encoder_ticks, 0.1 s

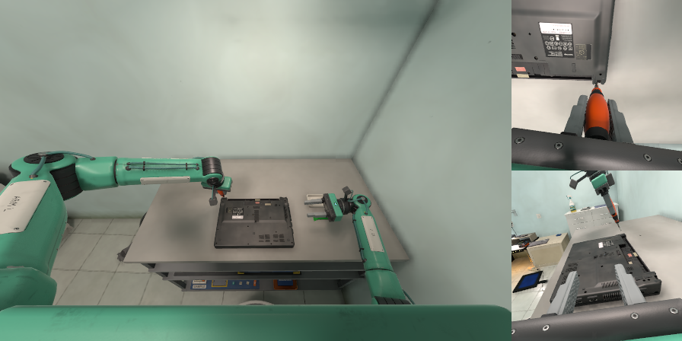R joints 10 18 6 79 -81 99 -90, 526 -228 118, 0 99 -12, 100 0 0, 50. L joints 80 37 -105 104 59 -68 69, 599 154 145, 29 2 -96, 12 99 6, 26. Torso joints 767. Base. Head 0 46. Camera 136 0 759, 69 0 -72, 0 -100 0
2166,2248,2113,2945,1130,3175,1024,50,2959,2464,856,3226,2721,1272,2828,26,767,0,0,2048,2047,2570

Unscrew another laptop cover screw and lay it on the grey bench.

2166,2248,2113,2944,1130,3175,1023,50,2991,2489,798,3204,2680,1351,2547,0,768,0,0,2048,2047,2570
